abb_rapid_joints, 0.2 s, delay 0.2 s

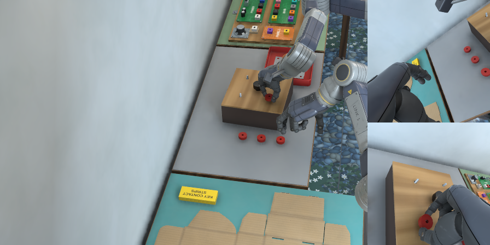R joints 12 86 -92 90 54 -107 118, 505 -61 98, 1 1 -100, 72 -69 0, 11, tips 14 29 124, 16 64 125, 7 45 63, -10 42 56, -22 41 51. L joints 58 82 -66 130 64 -99 63, 401 185 191, 0 0 -100, -100 0 0, 84, tips 15 3 125, 24 -96 125, 7 -96 125, -10 -40 66, -21 -39 59. Torso joints 511. Base. Camera 424 1342 1288, 19 -71 -67, -98 -17 -10
T_ROB_R: MoveAbsJ [12.2,86.2,-91.5,90.5,53.5,-107.2,118.0], vmax, fine, tool0;
T_ROB_R: g_MoveTo 11.0;
T_ROB_R: Set_thumb [14.0,28.5,123.9];
T_ROB_R: Set_index [15.8,64.3,124.9];
T_ROB_R: Set_middle [6.7,44.8,63.0];
T_ROB_R: Set_ring [-9.9,41.9,56.3];
T_ROB_R: Set_little [-21.8,41.3,51.0];
T_ROB_L: MoveAbsJ [57.6,82.3,-65.9,130.1,64.4,-98.9,62.6], vmax, fine, tool0;
T_ROB_L: g_MoveTo 83.6;
T_ROB_L: Set_thumb [15.0,2.6,124.6];
T_ROB_L: Set_index [23.9,-95.8,125.5];
T_ROB_L: Set_middle [6.9,-96.2,124.9];
T_ROB_L: Set_ring [-10.2,-39.8,66.4];
T_ROB_L: Set_little [-21.3,-39.4,59.5];
Set_torso [511.5];
Set_base [0.0,0.0,0.0];

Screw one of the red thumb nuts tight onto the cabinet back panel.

T_ROB_R: MoveAbsJ [8.7,88.5,-93.3,85.4,59.3,-109.9,126.6], vmax, fine, tool0;
T_ROB_R: g_MoveTo 0.0;
T_ROB_R: Set_thumb [18.2,41.8,120.6];
T_ROB_R: Set_index [17.6,51.9,121.0];
T_ROB_R: Set_middle [6.7,44.9,63.0];
T_ROB_R: Set_ring [-10.7,42.6,55.6];
T_ROB_R: Set_little [-21.7,41.9,51.2];
T_ROB_L: MoveAbsJ [57.6,82.3,-65.7,130.0,64.6,-98.9,62.5], vmax, fine, tool0;
T_ROB_L: g_MoveTo 83.9;
T_ROB_L: Set_thumb [15.1,2.9,124.4];
T_ROB_L: Set_index [23.9,-95.7,125.4];
T_ROB_L: Set_middle [6.9,-96.4,124.9];
T_ROB_L: Set_ring [-10.3,-39.8,66.5];
T_ROB_L: Set_little [-21.0,-39.4,59.5];
Set_base [0.0,0.1,0.0];
